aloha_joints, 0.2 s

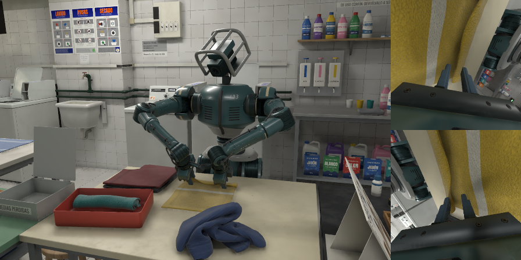R joints 90 18 -115 78 129 -88 -37, 375 -76 857, -63 1 -77, 77 -1 -63, 26. L joints 90 17 -115 78 129 -88 -38, 372 73 854, -64 0 -77, -77 0 64, 26. Torso joints 372. Base. Camera 1731 385 1397, -93 -30 -22, -30 95 -2
[1.569, 0.295, -2.010, 1.369, 2.250, -1.532, -0.655, 0.23, 1.572, 0.308, -2.003, 1.369, 2.251, -1.537, -0.652, 0.24, 0.372, 0.000, 0.000, 0.000]

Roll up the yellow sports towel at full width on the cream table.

[1.634, 0.325, -2.030, 1.482, 2.196, -1.433, -0.597, 0.27, 1.636, 0.338, -2.021, 1.482, 2.194, -1.440, -0.593, 0.27, 0.373, 0.000, 0.000, 0.000]
